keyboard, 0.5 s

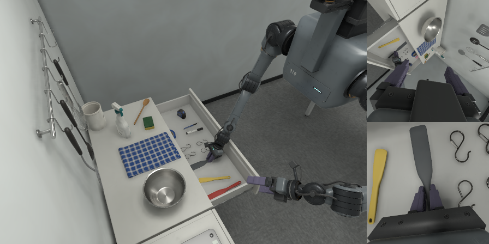R 145 1330 883, -38 91 -17, -41 0 91, 15. L 263 829 433, -72 54 44, -62 -78 -5, 94. Base. Camera 1346, -2 73 68, 100 2 0

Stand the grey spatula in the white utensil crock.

R> d3 r29 w1 x15
